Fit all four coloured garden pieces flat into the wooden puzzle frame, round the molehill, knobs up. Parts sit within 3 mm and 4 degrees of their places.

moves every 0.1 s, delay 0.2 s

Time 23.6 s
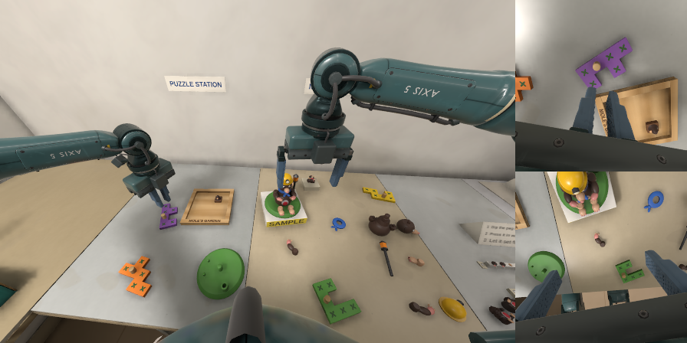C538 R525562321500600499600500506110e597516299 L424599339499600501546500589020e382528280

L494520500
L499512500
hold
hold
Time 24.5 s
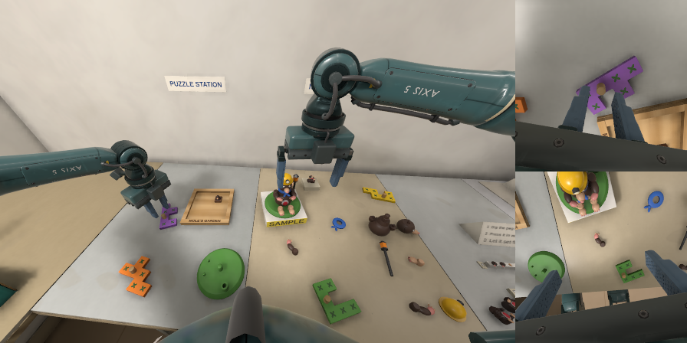C538 R525562321500600500600500506110e597516299 L419610339500600501545500589030e380533278

L500508500
hold
hold
hold
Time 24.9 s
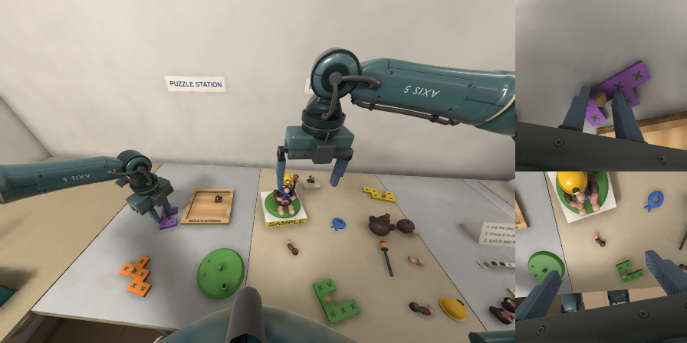C538 R525562321500600499600500506110e597516299 L419616339501600500545500589030e381536279

L500500500500501500470
hold
L500500500500500500500
hold
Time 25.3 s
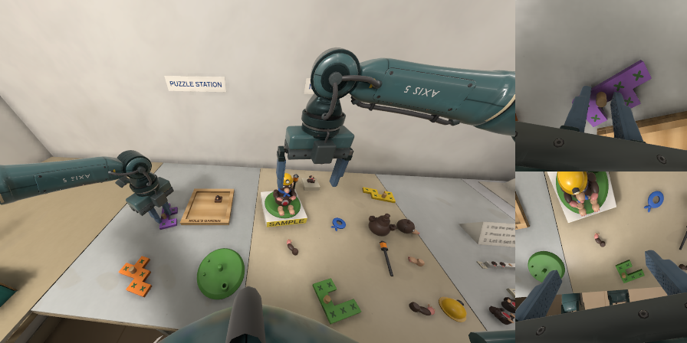C538 R525562321500600499600500506110e597516299 L419616339501600500546500589023e381536279

hold
hold
L500494500
L500483500
L503471500500497500500e499487498
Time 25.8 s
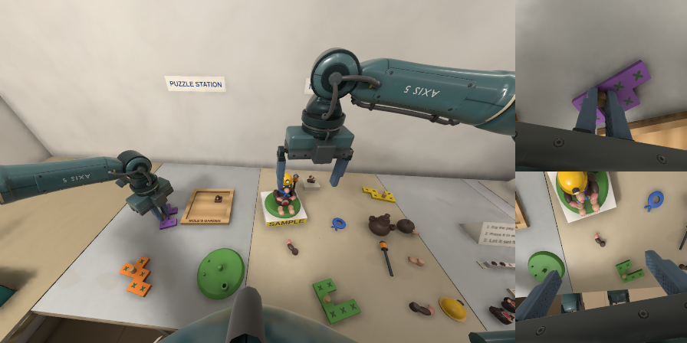C538 R525562321500600499600500506110e597516299 L419616339501600500546500589012e381536279

L508464500500493500500e500482498
L515465501500487500500
L523472501500480500500
L529482501499475500500
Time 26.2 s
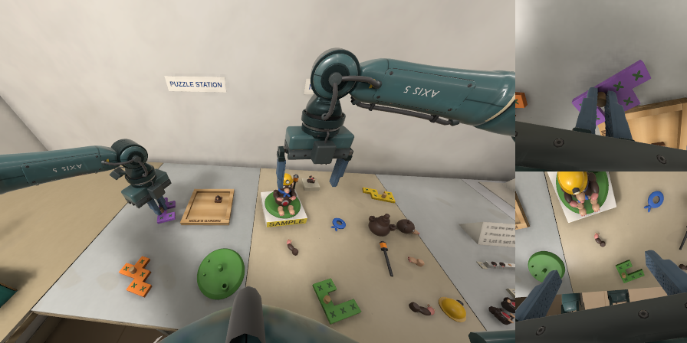C538 R525562321500600500600500506110e597516299 L420606339501600500541500591012e381531278

L532491501499473500500
L533497501500472500500
L533500501500471500500
L533501500500471500500
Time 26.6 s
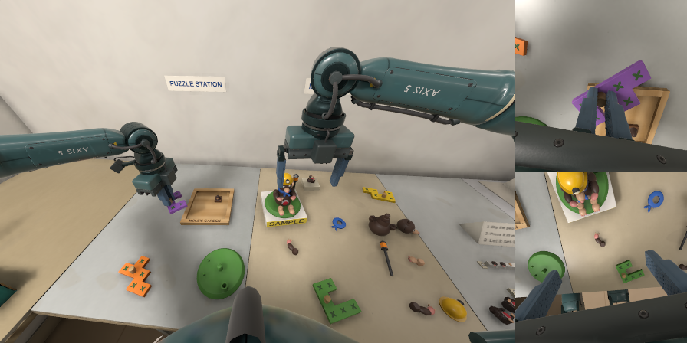C538 R525562321500600499600500506110e597516299 L431597340500600499510501600012e385527283

L532500501500471499500
L532500501500471499500e519496515
L532501501500471500500e521494515
L530504501500474500500
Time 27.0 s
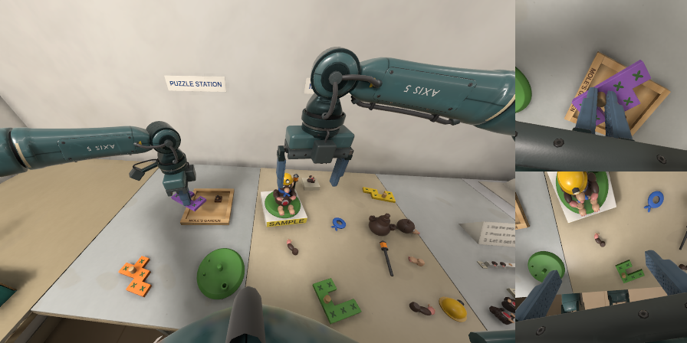C538 R525562321500600499600500506110e597516299 L445597340500600500469500595012e392526289

L526511501500478500500
L518517501500484500500
L511520500501490500500
L504518500
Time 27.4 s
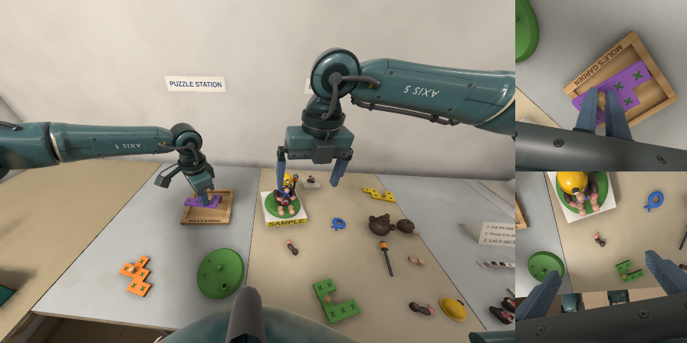C538 R525562321500600499600500506110e597516299 L457599341500600500437500577012e400525295

L501514500500499499500
L500509500
hold
hold
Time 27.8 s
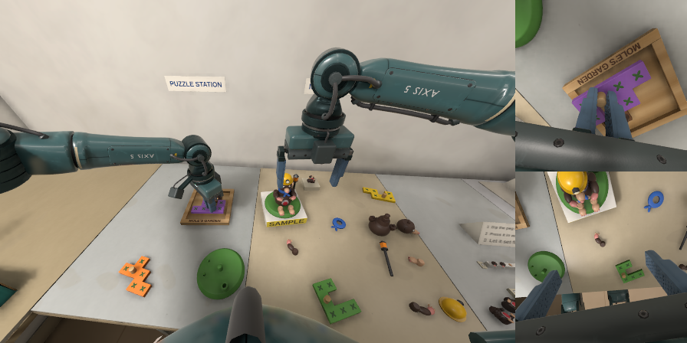C538 R525562321500600499600500506110e597516299 L460607341500600500430500571012e403529297

hold
L500502500
L500505500
L500508500
L500510500
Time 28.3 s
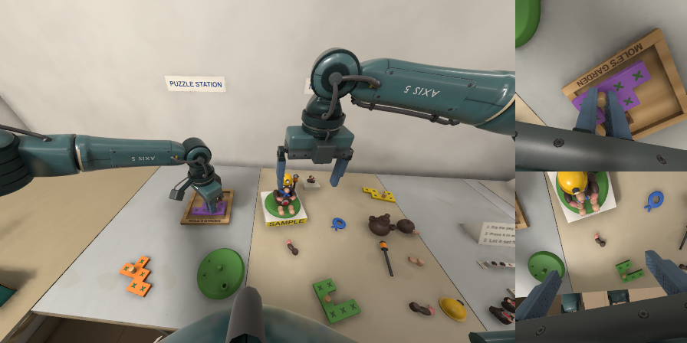C538 R525562321500600499600500506110e597516299 L460608341501600500430500571012e403529298

L500511500
L500510500
L501508499
L501506499
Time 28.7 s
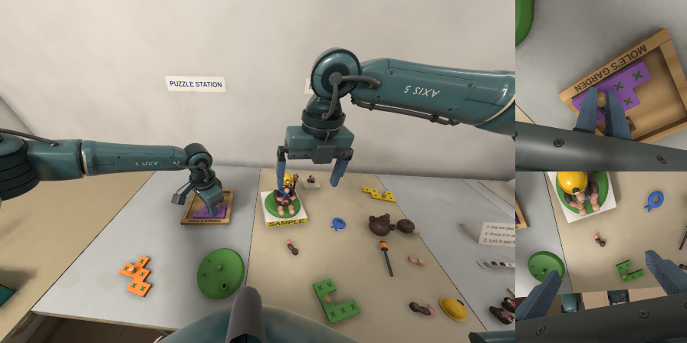C538 R525562321500600499600500506110e597516299 L460612341501600500430500571012e403531298

L501503499
hold
hold
R506500503500506500460 L500500500500499500518
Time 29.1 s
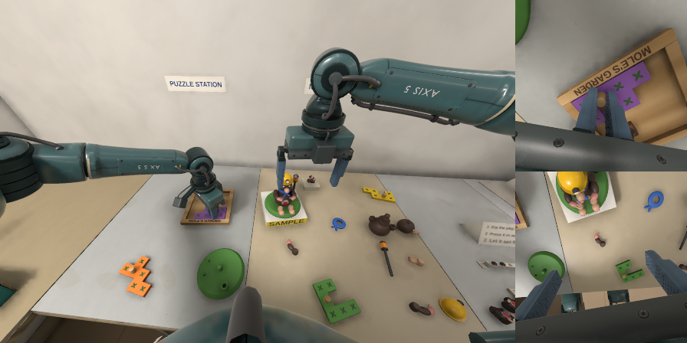C538 R525562321500600499600500506110e597516299 L460614340501600500430500571012e404533298

R513500506500513500460
R520500509500519500460
R523500510500523500460 L500498500
R526500511500526500460 L500488500
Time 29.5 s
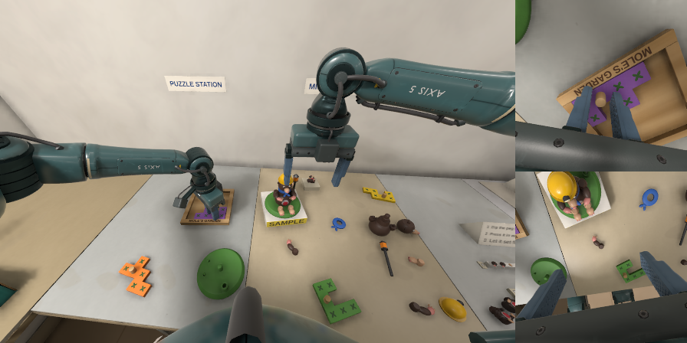C538 R529562323500600500600500494093e599517298 L460614340501600500429500571029e404533298

R528500513500528500460 L501475499
R529500513500529500460 L503463496
R529500513500529500500e514500487 L505458492e498476495
R528500513500529500500e513499487 L510461483500501501500
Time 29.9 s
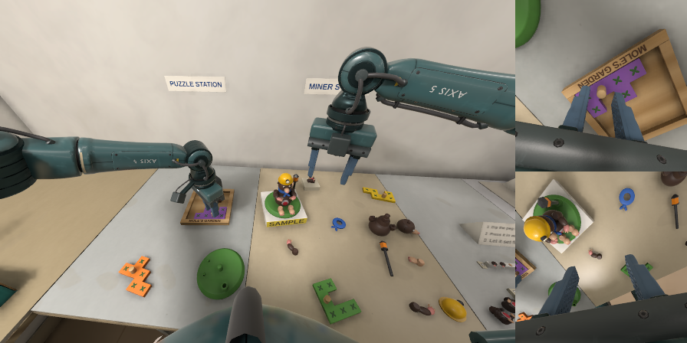C538 R540562328499600499590500457057e605518293 L461608340501600500429500571030e403530298

R529500513500529500500 L515469477
R529500513500529500500 L516482476
R529500513500529500500 L514493480499500500500
R528500513500529500500 L508499488
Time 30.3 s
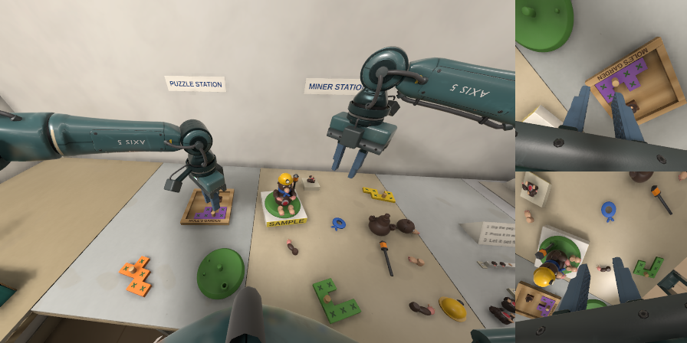C538 R552562334499600500565500424031e610518288 L465593333500600501430499571030e402521296

R529500513500529500500 L503500496
R529500513500529500500
R529500513500529500500
R528500514500529499500 L500500500
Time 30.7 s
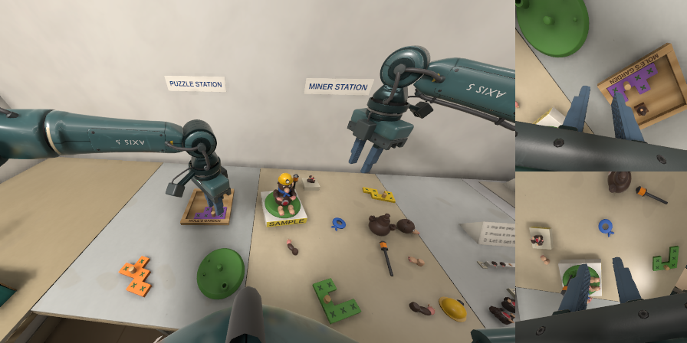C538 R564562339499600500528500404031e614520285 L468592329500600500430500571030e403520296

R528500514500529499500e503498495
R529500513500529500500
R529500513500529500500
R529501513500529500500
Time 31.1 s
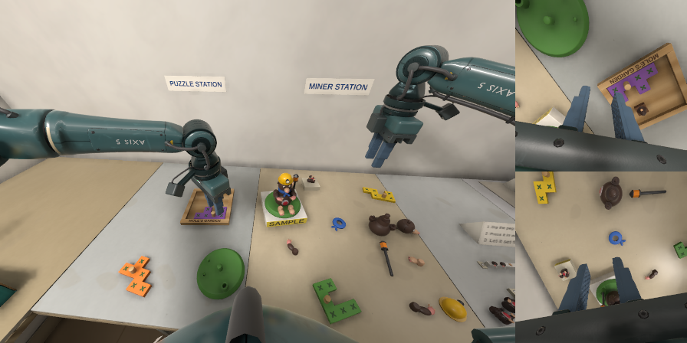C538 R575562345499600500486500401031e616520283 L468592329500600500430500571030e403520296

R528501513500529500500
R528502513500529499500
R528504513500529499500
R528507513500529500500
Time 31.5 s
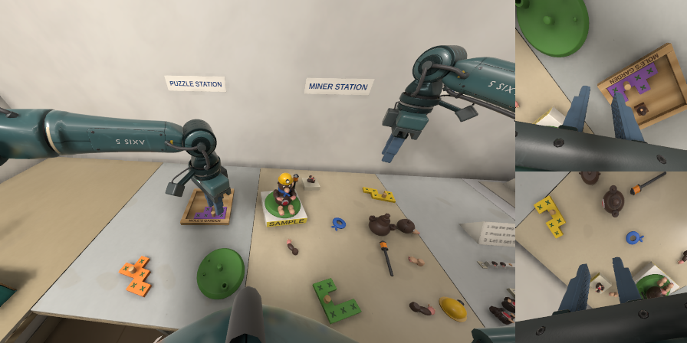C538 R587562350499600500447499416031e617521282 L468592329500600500430500571030e403520296

R529509513500528500500
R528513513500528499500
R527517513500527499500e497502504
R526522512500526500500
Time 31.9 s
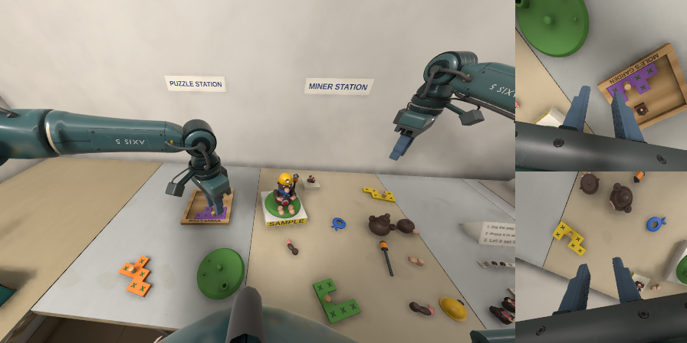C538 R599565356499600500417499444031e616522283 L468592329500600500430500571030e403520296

R525527511501525500500
R522534510500523500500
R520540510500520499500
R516546508500516499500
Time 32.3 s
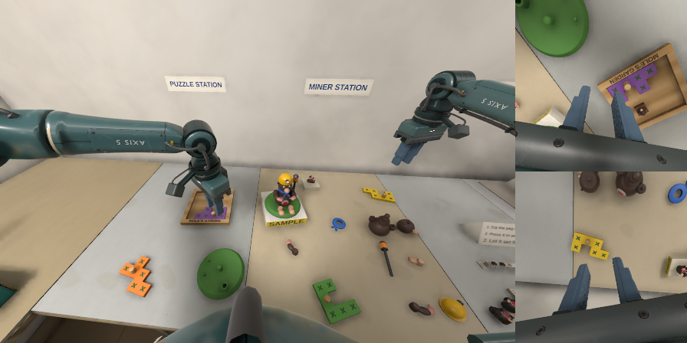C538 R610576361499600500402500479031e615524285 L468592329500600500430500571030e403520296

R512549506500512500500
R508546504501508500500
R504539502501504500500
R502528501
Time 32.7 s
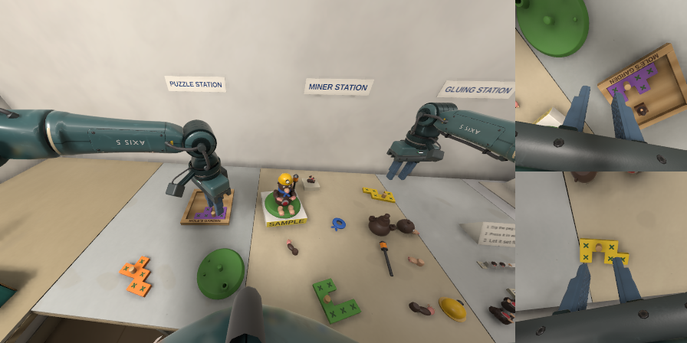C538 R616595364500600499400500501031e613532289 L468592329500600500430500571030e403520296

R501519501500501500500
R500509500
R500503500
hold
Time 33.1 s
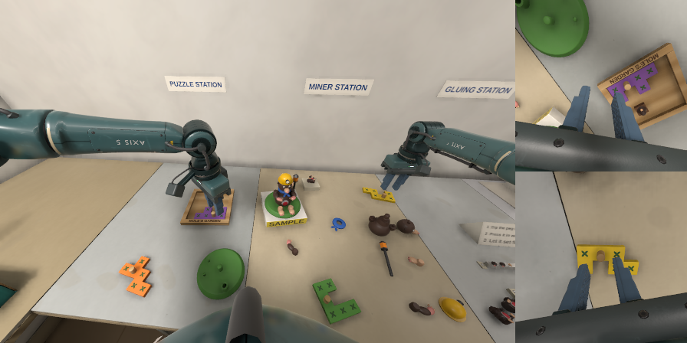C538 R617606364500600500400500504031e612537290 L468592329500600500430500571030e403520296

hold
R500507500
R500515500500499499500
R500520499
R500520499
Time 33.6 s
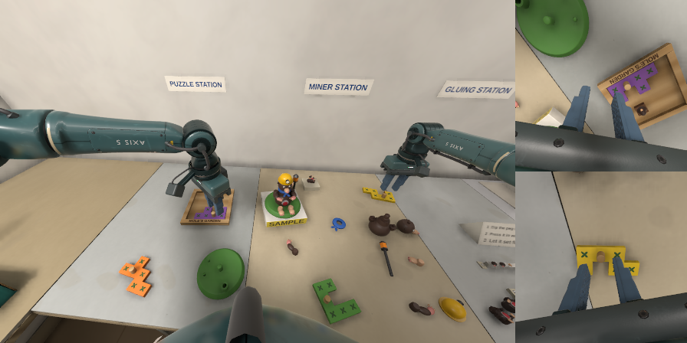C538 R617607364500600500400500504031e612538290 L468592329500600500430500571030e403520296

R500516500
R499511500
R500505500
R500502500
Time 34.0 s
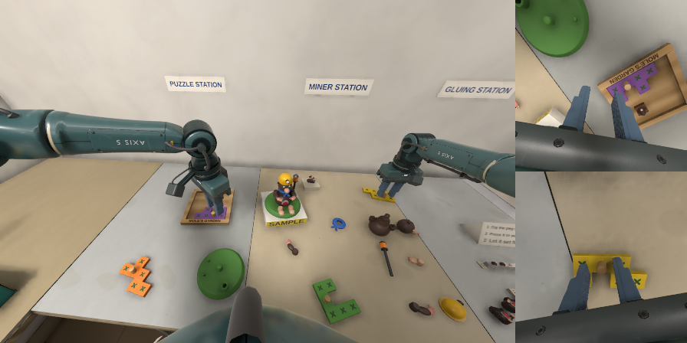C538 R617615364500600500400500503031e611541291 L468592329500600500430500571030e403520296

hold
R500500500
R501500500500500500469 L502500499
L510500493
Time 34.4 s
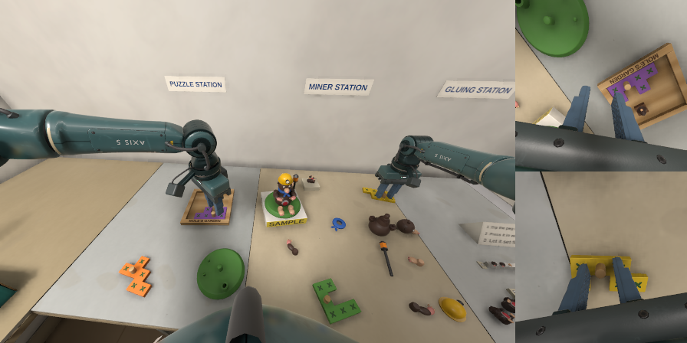C538 R617616364500600500400500503031e610542291 L468592329500600500430500571030e403520296

R500500500 L519500487
L528500480
L534500476
L539500472
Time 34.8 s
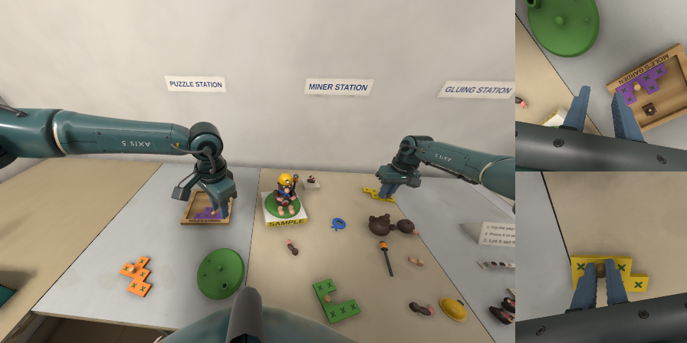C538 R617616364500600500400500503012e610542291 L474592325500600500430500571030e405519297

R500498500 L543500470
R500488500 L544500469
R499476500 L543501469500499500500
R497464500500497500500 L543500469e543495507
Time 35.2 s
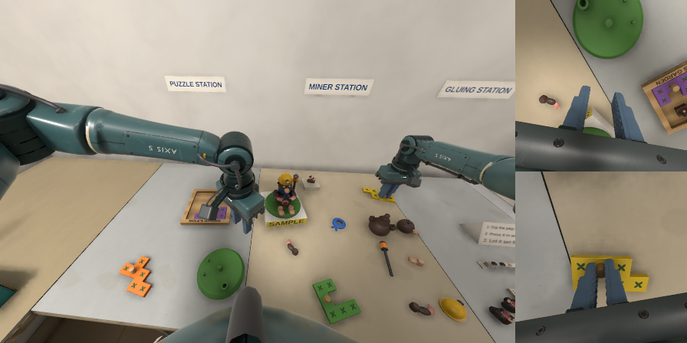C538 R617616364500600500400500503011e611542291 L490592314500600500430500571030e417518302

R493458500500494500500e504479495 L544500469e545495505
R487458500500488500500 L543500470e544498503
R480463500500482500500 L543501470e545501501
R475472500499477500500 L543504470e547502498
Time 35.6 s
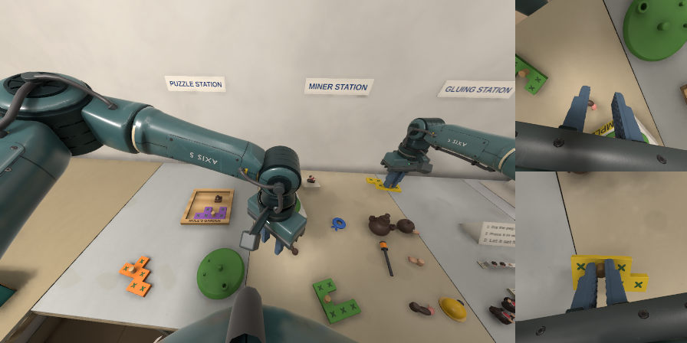C538 R615600364501600500400501497011e612536290 L509592301500600501429499571030e435516305

R472480501499474501500 L543507470
R470488501500473501500 L541515471
R469493501500472500500 L536523474
R469497501500472500500 L526529482
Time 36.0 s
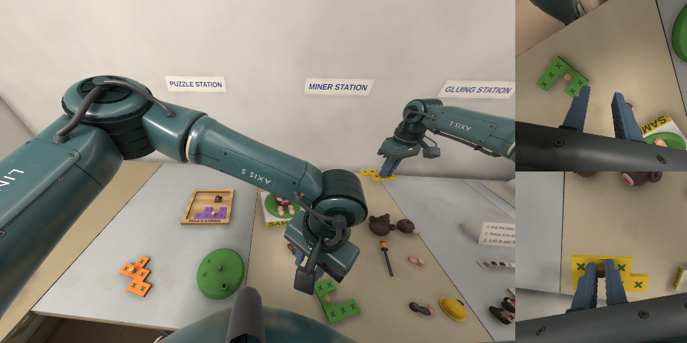C538 R605590364500600500407500464011e612530289 L527594289500600500429499571030e454517304

R470499501500472500500 L516529490
R472500501500474500500 L508524496
R475500501500477500500 L503518498
R481500501500482501500 L500509500
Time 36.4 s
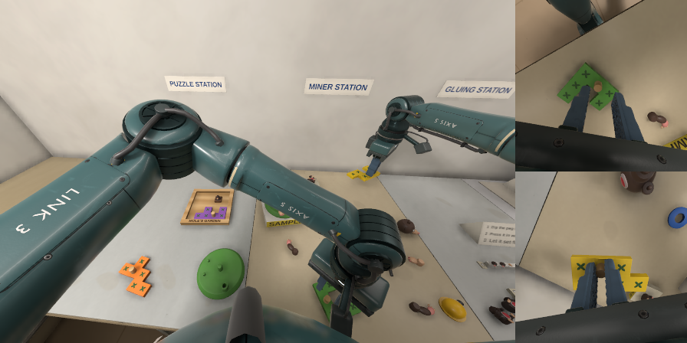C538 R592588364500600500429500430011e611529291 L537605282500600500429500571030e469523302

R486500501500487501500 L500503500
R493500500
R497501500500498500500
hold
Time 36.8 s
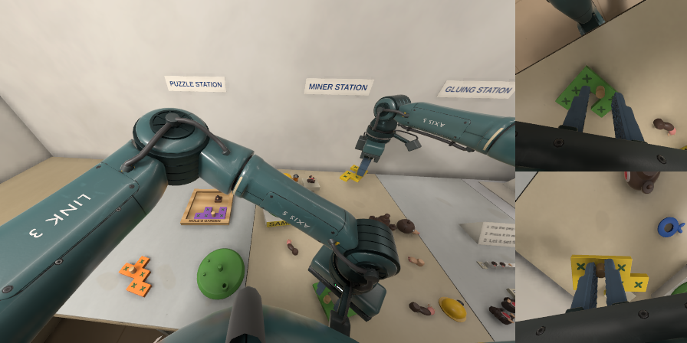C538 R584588365500600500447500415011e609529293 L537609282500600501429500571030e470526302

R500500500
L500501500
L501508501499500500500e499511502
L502515502e499522503
L501517502e498524503
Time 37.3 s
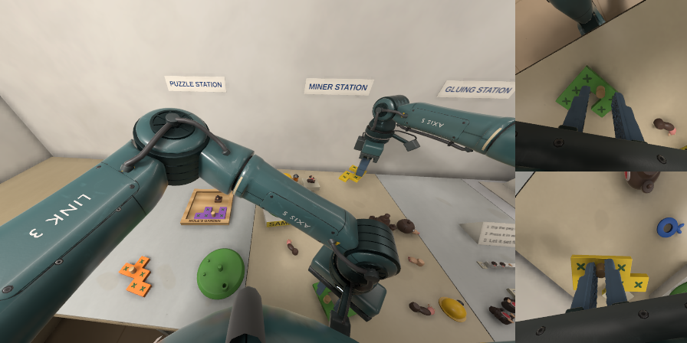C538 R584588365500600500448500415011e608529293 L537609282500600501429500571030e470526302

L501514502e498519502
L500507501
L500503500
hold
